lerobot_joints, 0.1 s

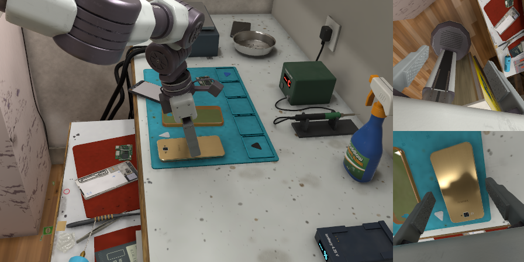R joints 54 47 -69 64 -64 -29 141, 551 -438 106, 17 -17 -97, -70 -71 0, 94. L joints 120 1 -89 128 -71 24 -138, 308 -32 447, 0 0 -100, 0 -100 0, 104. Torso joints 812. Camera -53 -856 676, 66 45 -60, 59 -81 5
{"right_j1.pos": 53.8, "right_j2.pos": 47.1, "right_j3.pos": -68.9, "right_j4.pos": 64.3, "right_j5.pos": -63.7, "right_j6.pos": -29.4, "right_j7.pos": 140.5, "right_grip.pos": 90, "left_j1.pos": 120.4, "left_j2.pos": 1.3, "left_j3.pos": -89.2, "left_j4.pos": 128.5, "left_j5.pos": -71.0, "left_j6.pos": 24.2, "left_j7.pos": -138.4, "left_grip.pos": 100, "t1.pos": 812.2}

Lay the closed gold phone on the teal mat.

{"right_j1.pos": 53.9, "right_j2.pos": 50.3, "right_j3.pos": -66.3, "right_j4.pos": 76.3, "right_j5.pos": -71.9, "right_j6.pos": -32.5, "right_j7.pos": 150.5, "right_grip.pos": 98, "left_j1.pos": 120.4, "left_j2.pos": 1.3, "left_j3.pos": -89.2, "left_j4.pos": 128.5, "left_j5.pos": -71.0, "left_j6.pos": 24.2, "left_j7.pos": -138.4, "left_grip.pos": 100, "t1.pos": 812.2}
